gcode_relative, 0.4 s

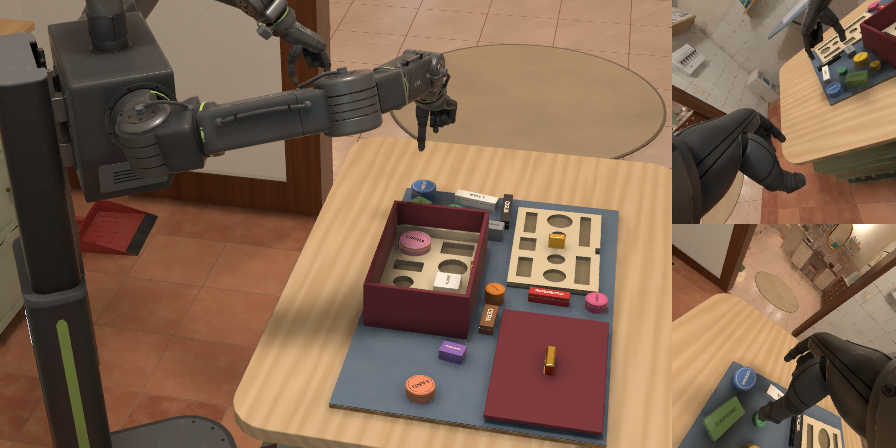R 619 -40 167, -3 -2 -100, 69 73 -3, 46, tips 12 -1 105, 12 79 106, 6 36 62, -8 34 55, -18 33 50. L 464 199 212, 0 0 -100, -98 22 0, 32, tips 13 -8 104, 12 -70 106, 5 -37 62, -9 -34 55, -18 -33 50. Base. Camera -162 -1744 1180, 28 79 -54, 94 -34 -2

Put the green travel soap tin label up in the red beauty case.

T1 G91 G1 X-25.3 Y-20.7 Z-45.5 A8.9 B1.8 C-14.3 S45.8
T2 G91 G1 X-0.1 Y-0.3 Z0.1 A0.0 B0.0 C0.0 S32.3
